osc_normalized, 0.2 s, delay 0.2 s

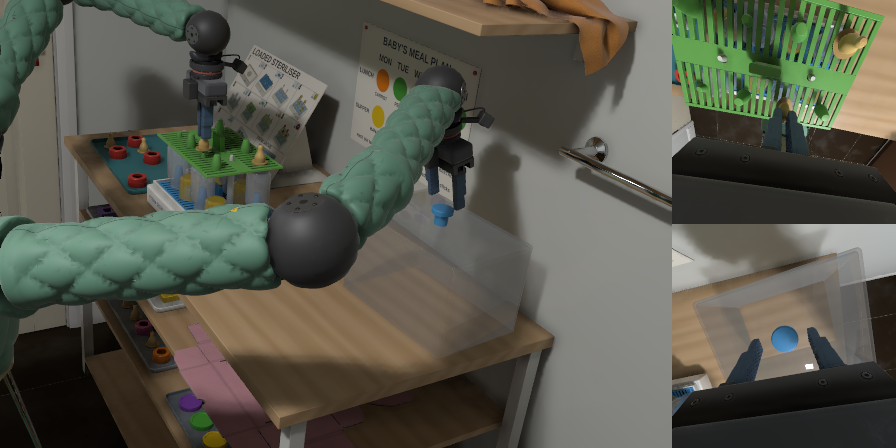R 930 -103 244, 25 6 -97, 24 -97 0, 64. L 548 280 235, 0 0 -100, 22 -98 0, 7. Camera 257 -1306 798, 33 85 -42, 94 -31 10

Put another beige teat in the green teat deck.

[0.002, 0.003, -0.002, 0.000, 0.000, 0.000, -0.16, 0.002, 0.007, -0.057, 0.000, 0.000, 0.000, 0.88]
